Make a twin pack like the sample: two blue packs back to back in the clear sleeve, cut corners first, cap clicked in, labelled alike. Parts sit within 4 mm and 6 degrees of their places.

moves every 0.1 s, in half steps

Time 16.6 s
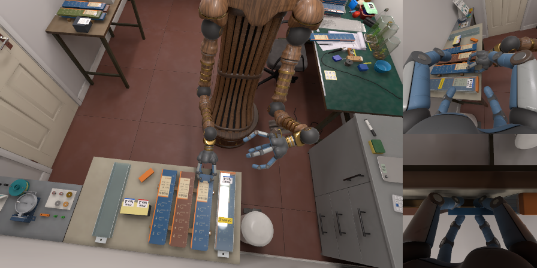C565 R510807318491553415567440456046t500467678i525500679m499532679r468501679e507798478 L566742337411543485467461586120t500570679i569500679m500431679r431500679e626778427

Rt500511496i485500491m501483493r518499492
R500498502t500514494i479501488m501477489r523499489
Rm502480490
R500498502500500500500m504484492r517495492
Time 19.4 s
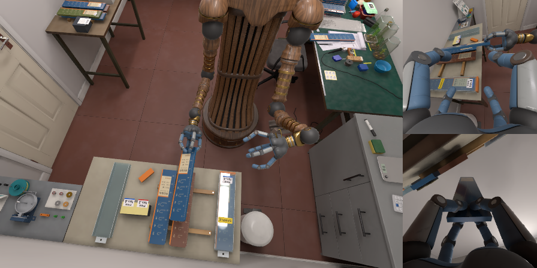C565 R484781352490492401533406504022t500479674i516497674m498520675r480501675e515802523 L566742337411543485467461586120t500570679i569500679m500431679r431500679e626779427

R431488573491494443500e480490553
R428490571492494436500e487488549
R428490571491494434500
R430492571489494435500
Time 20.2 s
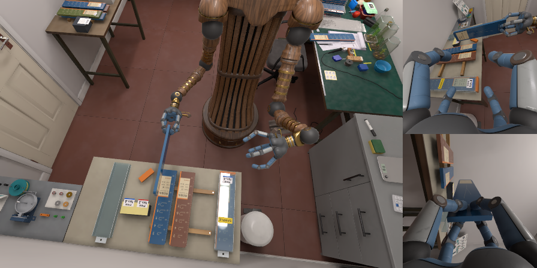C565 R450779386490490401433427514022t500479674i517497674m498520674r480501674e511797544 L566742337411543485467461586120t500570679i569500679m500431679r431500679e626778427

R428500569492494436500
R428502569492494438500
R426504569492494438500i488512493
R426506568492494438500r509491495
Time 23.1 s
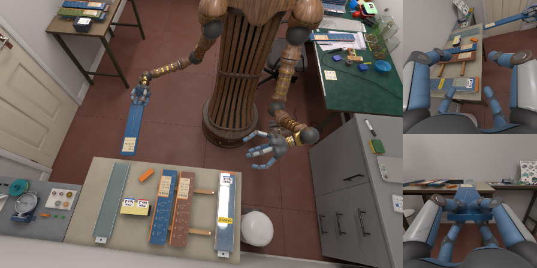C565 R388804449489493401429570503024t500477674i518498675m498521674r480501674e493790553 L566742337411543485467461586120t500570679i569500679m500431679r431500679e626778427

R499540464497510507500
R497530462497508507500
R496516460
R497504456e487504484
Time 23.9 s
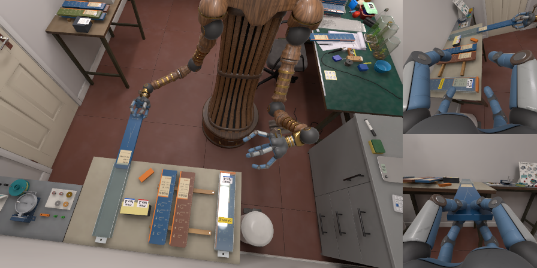C565 R385812427484490402426567506024t500477674i517498675m498521674r480501674e489795539 L566742337411543485467462586120t500570679i569500679m500431679r431500679e626778427

R493502412i486511491
R493502410
R493502410e455492466
R493500412e455490466
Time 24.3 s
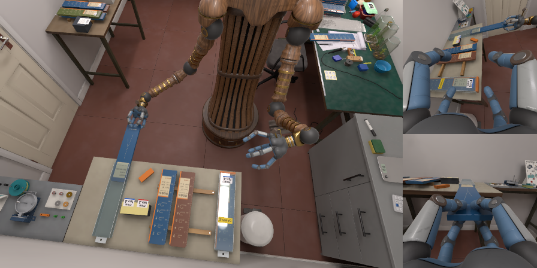C565 R383813407484490402426567505024t500477674i517498675m498521674r480501674e479794530 L566742337411543485467461586120t500570679i569500679m500431679r431500679e626778427

R493498414
R493498412
R493498412
R493498412i485511491
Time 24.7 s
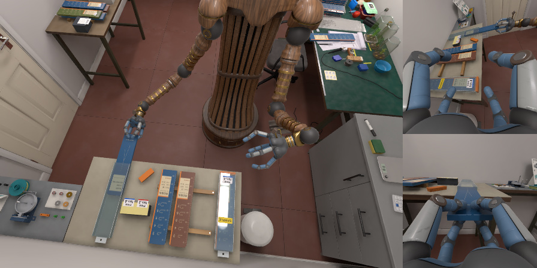C565 R381813387484490402426567505024t500477674i518498675m498521674r480501674e469791520 L566742337411543485467461586120t500570679i569500679m500431679r431500679e626779427

R493496410
R493496410t501505497
R493496414t501505497
R493496422t501505497
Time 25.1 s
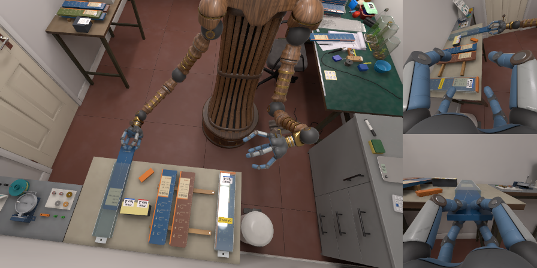C565 R379813366484490402426567505024t500478674i517498675m498521674r480501674e460787506 L566742337411543485467462586120t500570679i569500679m500431679r431500679e626779427

R494496438t501505498m510491495
R498494470t501505498r506491497
R501494496t501505498
Rt501504498m510492496
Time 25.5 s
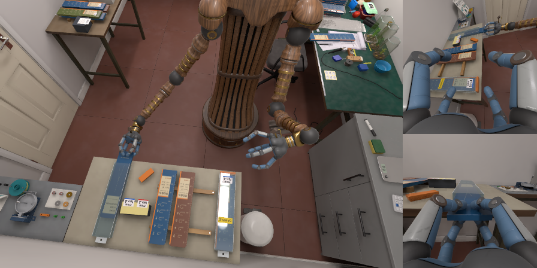C565 R378814357484490402426567506024t500478674i517498675m498521674r480501674e457785499 L566742337411543485467461586120t500570679i569500679m500431679r431500679e626779427

Rt501501500i491510495m508497499r500492500
Rt501501499i490510494
Rt501501500i490504495m504497499r501496500
Ri495504497m503498499r501497499
R502496502t500500499i500500499m500500499r501500500
Rt500499500i501500500m501501500r500500499
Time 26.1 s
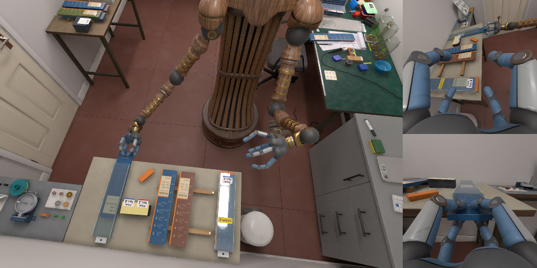C565 R378813358483490402426567506026t500477675i519497675m497522675r478501675e457785499 L566742337411543485467461586120t500570679i569500679m500431679r431500679e626779427

Rt500498500i502500500m501502500r499500500
Rt500497500i502501500m501503500r498500500
Rt500496500i504501500m501504500r496499500
Rm501504500
Rt500499500i503501500r497500500
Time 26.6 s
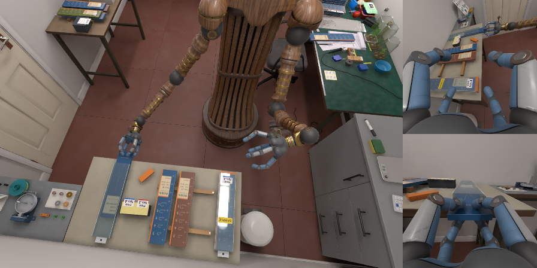C565 R378813358483490402426567506033t500473675i522498675m498525675r475501675e457785498 L566742337411543485467461586120t500570679i569500679m500431679r431500679e626779427

Rt500497502i509501502m501505502r495500502
Rt500495503i510501503m501506503r493500503
R504494522506498497500t500495503i509501503m501506503r493499503
R507488547513494493500t500496502m501504502e506506552
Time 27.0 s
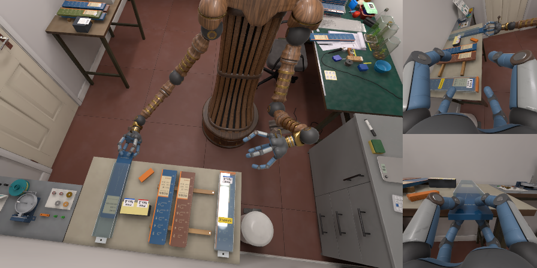C565 R378813359484492402426567506044t500468678i531499678m499532677r468501678e457785501 L566742337411543485467461586120t500570679i569500679m500431679r431500679e626779427

R517482558519492492500i503501500e513510565
R534478548521492492500i502501500m501502501r498500501e511506567
R545472532521494494500e501498567
R559468511522496496500e482484567
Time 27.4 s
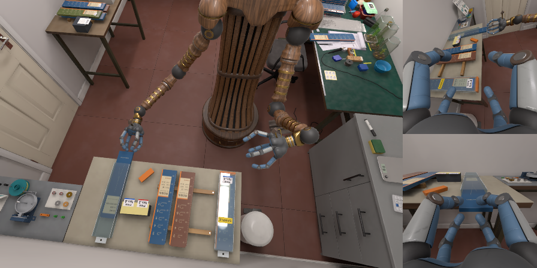C565 R385810369488507401430570514049t500466678i534500678m500534679r466500679e461787517 L566742337411543485467461586120t500570679i569500679m500431679r431500679e626779427

R567466497522498496500t500499500e454462568
R562472494518498499500e438448557
R548480497514498499500e435442541
R540482496510498498500e438444526
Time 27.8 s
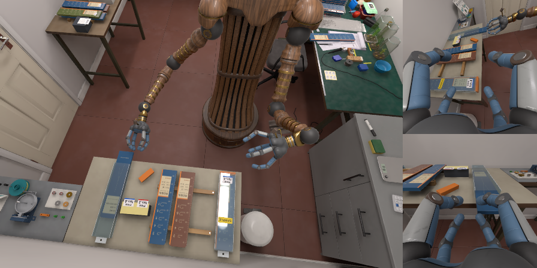C565 R397805368489520403431569522050t500465678i534500678m500535679r465500679e449777530 L566742337411543485467461586120t500570679i569500679m500431679r431500679e626778427

R538482495510498498500e456458515
R542482494510498498500e492492502
R549480490510498498500e528528488
R562480484512500498500e548548476
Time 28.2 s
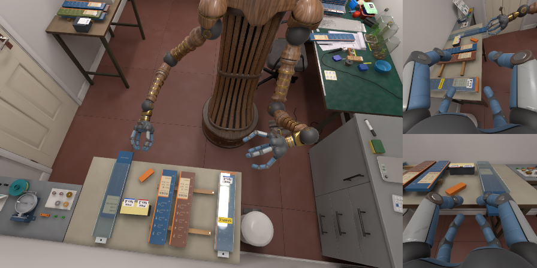C565 R407802366490529405432568527050t500465678i534500678m500535679r465500679e447775532 L566742337411543485467461586120t500570679i569500679m500431679r431500679e626779427

R570480480516500499500
R578484473516500499500
R589488464516500499500
R594492457514500499500
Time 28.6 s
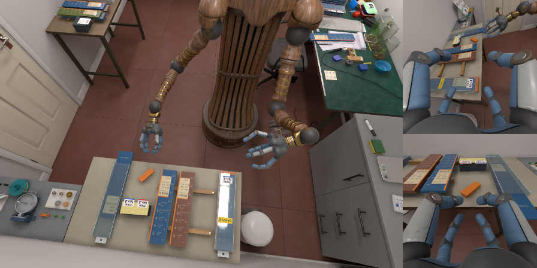C565 R421799361491539408433565535050t500465678i534500678m500535679r465500679e459785523 L566742337411543485467461586120t500570679i569500679m500431679r431500679e626779427

R593494453512500500500e537528438
R592498451512500500500e528520435
R592500451512500498500e526516436
R585500455510500498500e521512441
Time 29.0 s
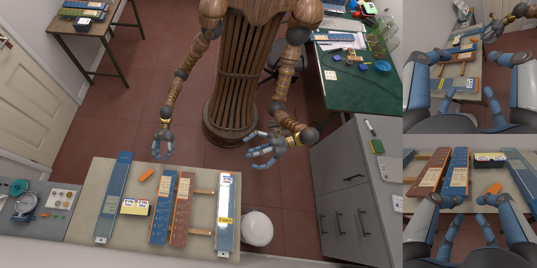C565 R444799348492549413434562542050t500465678i534500678m500535679r465500679e466791509 L566742337411543485467461586120t500570679i569500679m500431679r431500679e626779427

R572500462508502500500e512506449
R547498479
R519496494
hold
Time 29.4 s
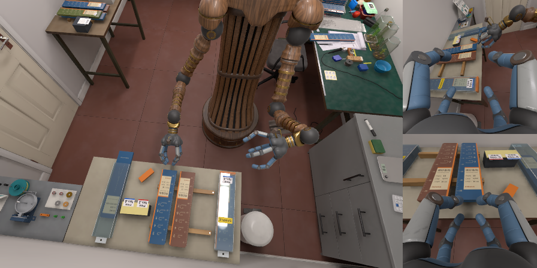C565 R454800343490553416434560545050t500465678i534500678m500535679r465500679e469792502 L566742337411543485467461586120t500570679i569500679m500431679r431500679e626779427

hold
R501512484500498500500
R499528465
R498530460500498500500
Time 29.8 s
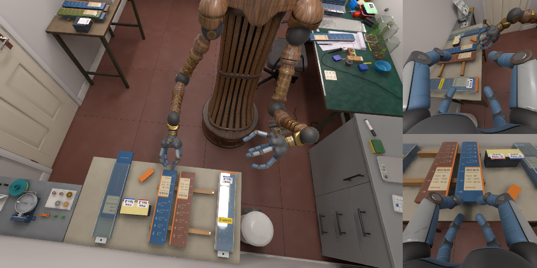C565 R454802340491553416434560544050t500465678i534500678m500535679r465500679e467791499 L566742337411543485467462586120t500570679i569500679m500431679r431500679e626779427

R498524460
R496512460
R496502460
R498500460
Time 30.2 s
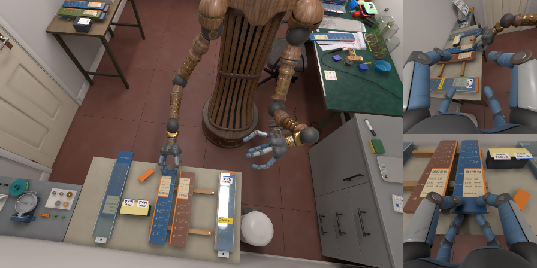C565 R453806330492553416433560544050t500465678i534500678m501534679r465500679e463787492 L566742337411543485467462586120t500570679i569500679m500431679r431500679e626779427

R499500464
R500498478
hold
R502498502m499501501
